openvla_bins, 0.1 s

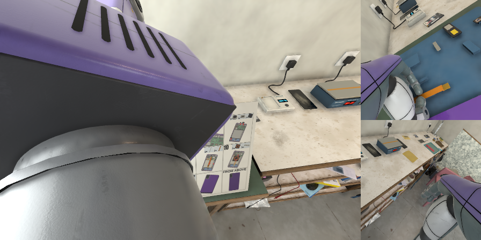R 291 73 110, 0 65 76, 94 -26 22, 96, tips 15 -12 123, 21 106 124, 4 106 125, -13 107 122. L 14 -93 758, 2 67 74, -98 17 -13, 0, tips 17 -35 106, 19 -55 108, 6 -43 70, -10 -41 62. Base. Head 70 50. Camera 1385, 0 -65 -76

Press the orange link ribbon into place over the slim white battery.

128 128 128 128 128 128 255 128 128 128 128 128 128 128 128 128 128 128 128 128 127 127 128 128 128 0 128 128 128 128 128 128 128 128 128 128 128 128 128 128 128 128 128
